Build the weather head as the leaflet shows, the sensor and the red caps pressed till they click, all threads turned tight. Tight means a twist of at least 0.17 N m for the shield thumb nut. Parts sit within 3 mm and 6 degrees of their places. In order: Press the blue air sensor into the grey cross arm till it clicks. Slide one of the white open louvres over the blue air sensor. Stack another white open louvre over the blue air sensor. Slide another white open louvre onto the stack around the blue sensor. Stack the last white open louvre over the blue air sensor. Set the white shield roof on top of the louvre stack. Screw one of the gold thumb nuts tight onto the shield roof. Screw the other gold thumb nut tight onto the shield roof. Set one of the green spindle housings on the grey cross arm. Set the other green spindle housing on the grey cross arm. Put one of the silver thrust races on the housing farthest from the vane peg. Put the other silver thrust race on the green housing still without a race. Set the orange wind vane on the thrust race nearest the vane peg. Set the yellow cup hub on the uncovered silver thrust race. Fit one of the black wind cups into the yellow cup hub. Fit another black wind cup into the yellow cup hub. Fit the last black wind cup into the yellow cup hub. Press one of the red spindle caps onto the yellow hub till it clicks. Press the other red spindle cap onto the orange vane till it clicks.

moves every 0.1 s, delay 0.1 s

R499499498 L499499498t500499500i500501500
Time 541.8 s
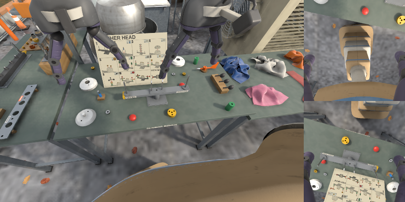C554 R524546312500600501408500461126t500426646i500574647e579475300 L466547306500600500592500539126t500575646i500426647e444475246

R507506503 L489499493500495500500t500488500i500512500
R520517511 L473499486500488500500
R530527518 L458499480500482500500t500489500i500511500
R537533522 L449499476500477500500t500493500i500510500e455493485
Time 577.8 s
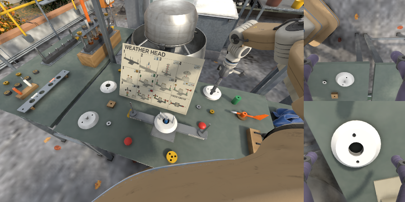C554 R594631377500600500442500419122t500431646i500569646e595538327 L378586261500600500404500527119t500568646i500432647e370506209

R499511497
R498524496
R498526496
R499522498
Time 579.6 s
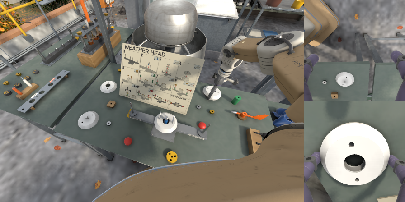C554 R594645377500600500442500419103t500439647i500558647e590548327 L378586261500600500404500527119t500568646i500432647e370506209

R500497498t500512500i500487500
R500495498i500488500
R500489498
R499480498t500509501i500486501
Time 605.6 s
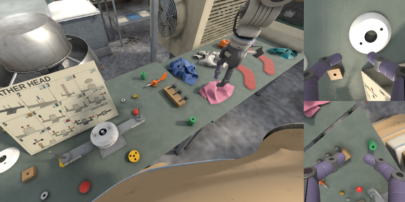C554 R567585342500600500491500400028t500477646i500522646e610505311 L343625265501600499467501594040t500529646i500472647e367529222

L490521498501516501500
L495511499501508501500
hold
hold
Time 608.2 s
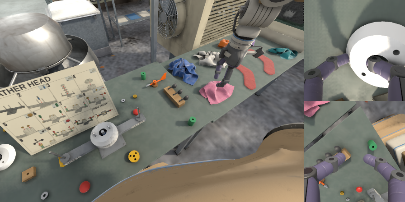C554 R567585342500600500491500400028t500477646i500522646e609505311 L338644266500600500486500599014t500517644i500486644e370544231

L502479499
L506465500502499500500i500512496
L512451500503497500500t500492497
L517439501504496500500
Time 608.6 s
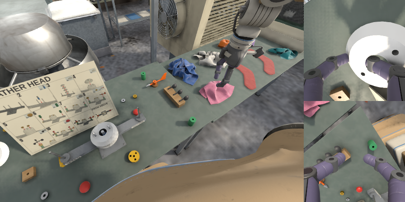C554 R567585342500600500491500400028t500477646i500522646e610505311 L340633266500600502485498599014t500516644i500485644e368539226

L520436502504495500500
L522435503505495500500e498473477
L524435504506494499500e501471481
L533443506505491498500e503472486
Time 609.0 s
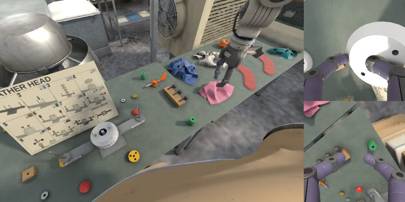C554 R567586342500600500491500400028t500477646i500522646e609505311 L348607268498600510478490597014t500516644i500485645e365526214

L544456508503488496500e505474496
L555474511499486493500e506479510
L562491513496484491500e507484522
L566503514494483490500e509486530
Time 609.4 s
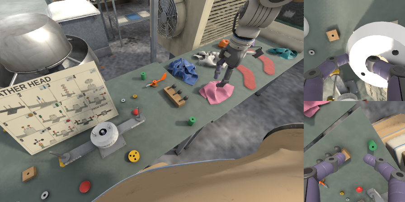C554 R567586342500600500491500400028t500477646i500522646e609505311 L367592273502599513460489591014t500516644i500485645e367516210

L567506514493482490500e510490535
L566506513493482490500e511496537
L566506513492482490500e513499539
L568506513492482490500e516502541
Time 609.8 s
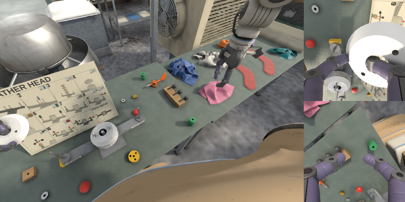C554 R567586342500600500491500400028t500477646i500522646e609505311 L395594279512599505438504578014t500516644i500485645e371512223

L568506514492482491500e518505542
L568507514491483491500e521508543
L568507514490483491500
L567506513490483492500
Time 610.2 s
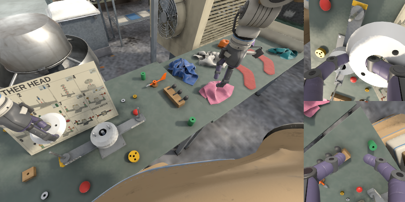C554 R567586342500600500491500400028t500477646i500522646e609505311 L423597286523597498421520558014t500516644i500485645e378513241

L567506514490482493500
L561508512491484493500
L554512510492486494500
L538515506494490496500
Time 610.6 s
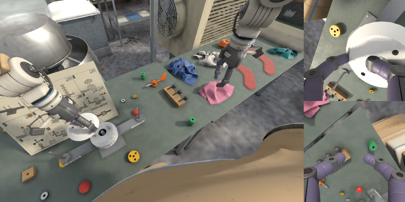C554 R567586342500600500491500400028t500477646i500522646e609505311 L450600293534594491413535534014t500516644i500485645e389519257

L522516503497494498500
L510512501
L503505499501499499500
hold
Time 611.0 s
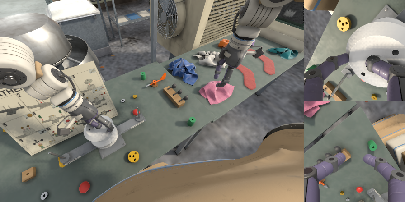C554 R567586342500600500491500400028t500477646i500522646e609505311 L458606294537592489411538525014t500516644i500485645e396525264

hold
hold
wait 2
L498498498
hold
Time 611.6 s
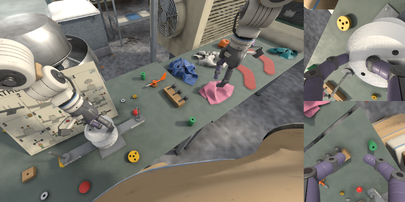C554 R567586342500600500491500400028t500477646i500522646e609505311 L459607295537592490411539525014t500516644i500485645e395526264

hold
hold
L499501498502499499500
L498503498504499498500
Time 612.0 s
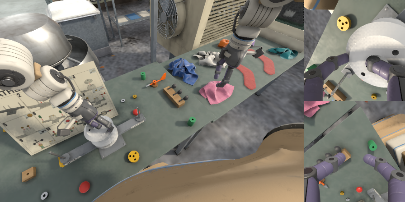C554 R567586342500600500491500400028t500477646i500522646e609505311 L458606294537592490411539525014t500516644i500485645e395526263

L498503498
L499502498
L500504499
L500506499
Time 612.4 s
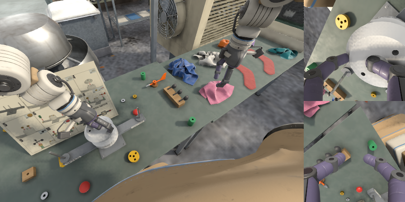C554 R567586342500600500491500400028t500477646i500522646e609505311 L458608294539592494412539526014t500516644i500485645e393527262

L500510498
L499513498
L499512499
L499509499
